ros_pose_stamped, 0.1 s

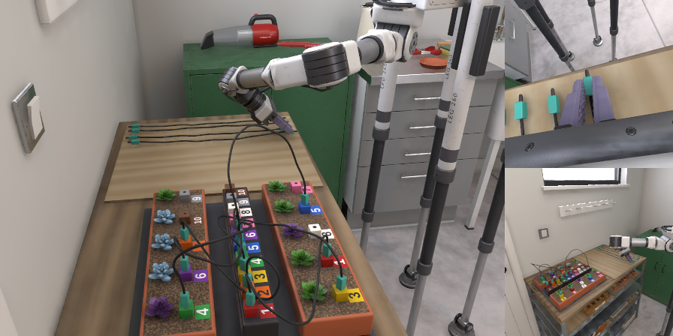R 509 -103 39, -70 21 -69, 29 96 0, 11. Base. Camera 1076 1047 609, -32 -81 -48, -93 37 -1
pose: {position: {x: 0.5090, y: -0.1030, z: 0.0386}, orientation: {x: -0.135, y: -0.908, z: -0.059, w: 0.392}}
gripper: {position: 0.0107}
base: {forward: 0.0000, left: 0.0000, turn_left: 0.000}

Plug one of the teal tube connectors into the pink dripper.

pose: {position: {x: 0.5188, y: -0.0789, z: 0.0689}, orientation: {x: -0.126, y: -0.935, z: -0.056, w: 0.328}}
gripper: {position: 0.0000}
base: {forward: -0.0001, left: -0.0001, turn_left: 0.000}
